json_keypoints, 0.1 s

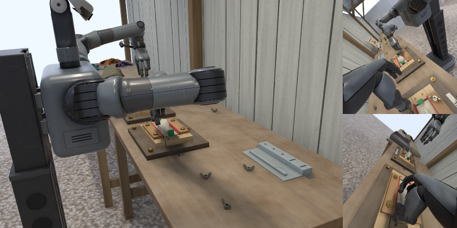R 356 140 108, 0 0 -100, 23 97 1, 15, tips 17 24 108, 26 68 109, 6 44 74, -13 40 66. L 416 539 242, 0 0 -100, 0 100 0, 71, tips 16 -3 123, 27 -90 125, 6 -90 125, -13 -40 66. Base. Camera 23 -981 542, 32 89 -32, 93 -36 -6
{"right": {"points": [355.5, 139.1, 228.3, 351.9, 122.5, 108.2, 360.0, 156.9, 108.4], "thumb": [17.0, 24.1, 107.8], "index": [25.9, 68.1, 109.2], "middle": [5.6, 43.7, 74.2], "ring": [-13.1, 40.1, 66.2]}, "left": {"points": [415.2, 538.7, 361.6, 415.6, 584.0, 241.6, 415.9, 493.3, 241.6], "thumb": [16.5, -3.0, 123.4], "index": [27.5, -89.9, 125.1], "middle": [5.6, -90.5, 124.7], "ring": [-13.1, -39.9, 66.4]}, "base": [0.0, 0.0, 0.000]}

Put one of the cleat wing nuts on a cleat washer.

{"right": {"points": [355.6, 139.5, 236.7, 351.7, 122.6, 116.7, 359.9, 157.2, 116.8], "thumb": [16.7, 23.6, 107.7], "index": [26.2, 68.1, 109.2], "middle": [5.6, 43.7, 75.1], "ring": [-13.2, 40.2, 66.3]}, "left": {"points": [415.4, 538.9, 361.9, 415.9, 584.4, 241.9, 416.1, 493.3, 241.9], "thumb": [16.4, -3.0, 123.4], "index": [27.7, -89.7, 125.1], "middle": [5.6, -89.9, 125.1], "ring": [-13.3, -40.3, 66.0]}}
